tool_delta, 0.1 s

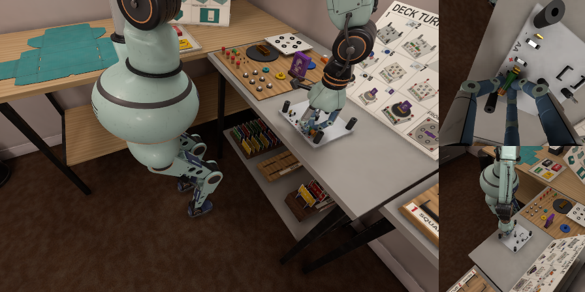R 287 447 454, 0 100 1, 89 -1 45, 6, tips 0 -21 146, 5 3 146, -5 3 146. Base. Camera 1278, 1 77 64, 100 -2 0

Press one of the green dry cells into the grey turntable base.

R500500500500500500495t500510496i488493492m512493492 B500500500
